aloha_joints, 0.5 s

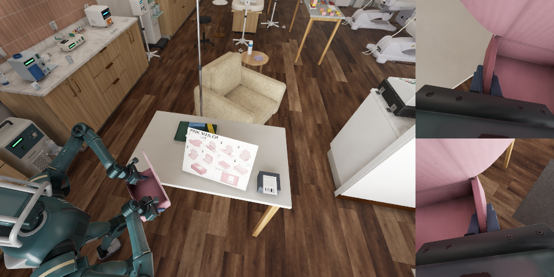R joints 91 43 -85 124 -119 90 -99, 469 -138 921, 55 -1 -84, -2 -100 0, 9. L joints 114 33 -110 121 -110 73 -89, 471 93 920, 55 -1 -83, -3 -100 -1, 9. Torso joints 287. Base. Camera 464 -580 1929, 37 53 -76, 82 -57 0
[1.989, 0.572, -1.911, 2.106, -1.922, 1.271, -1.558, 0.09, 1.592, 0.756, -1.479, 2.165, -2.074, 1.564, -1.729, 0.09, 0.287, 0.000, 0.000, 0.000]

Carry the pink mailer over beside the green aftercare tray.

[1.989, 0.570, -1.912, 2.105, -1.923, 1.272, -1.558, 0.07, 1.592, 0.755, -1.479, 2.163, -2.072, 1.566, -1.732, 0.07, 0.287, -0.029, 0.076, -0.019]
